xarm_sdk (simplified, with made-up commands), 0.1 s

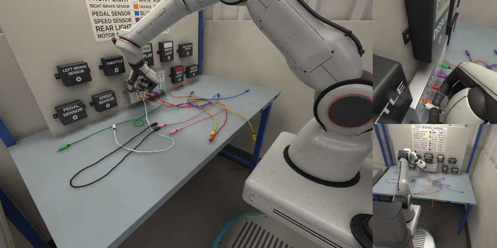R 839 19 94, 44 20 -87, 1 -98 -22, 0, tips 25 52 154, 26 78 156, 9 64 89, -14 61 79, -31 60 72. Base. Camera 85 503 422, 57 -64 -52, -76 -65 -2
arm.set_servo_cartesian([839.1, 18.5, 93.6, -165.9, -25.8, -5.6])
arm.set_gripper_position(0)
arm.move_thumb(25.1, 52.1, 153.9)
arm.move_index(26.1, 78.3, 156.3)
arm.move_middle(9.1, 64.4, 88.8)
arm.move_ring(-14.4, 61.5, 78.6)
arm.move_little(-31.4, 59.5, 71.7)
base.move(0.0, 0.0, 0.0)

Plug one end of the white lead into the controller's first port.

arm.set_servo_cartesian([841.6, 18.0, 97.0, -165.9, -25.9, -5.5])
arm.set_gripper_position(1)
arm.move_thumb(27.6, 58.7, 151.0)
arm.move_index(27.1, 71.8, 153.3)
arm.move_middle(9.1, 64.4, 88.9)
arm.move_ring(-14.4, 61.7, 78.6)
arm.move_little(-31.0, 59.5, 72.0)
